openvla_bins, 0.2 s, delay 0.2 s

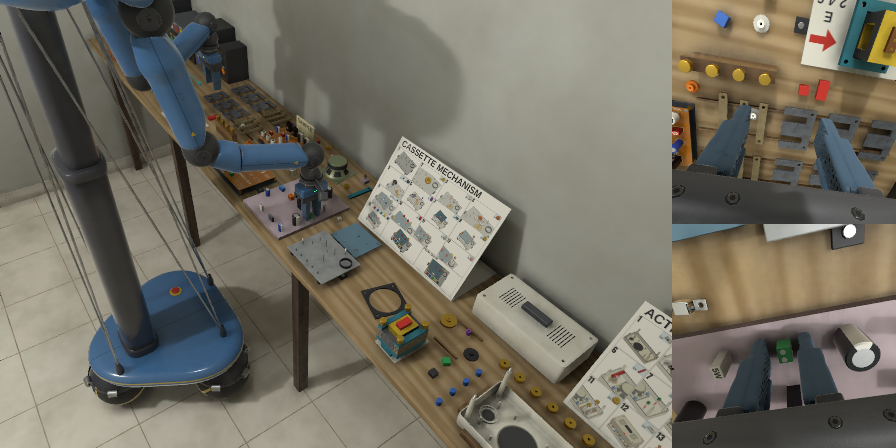R -80 -33 1641, -4 75 66, -81 36 -46, 28. L -464 -533 1941, -5 76 65, -57 -55 60, 60. Base. Camera 1068, 4 -76 -65

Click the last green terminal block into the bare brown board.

128 128 128 128 128 128 0 128 128 128 128 128 128 162 128 128 128
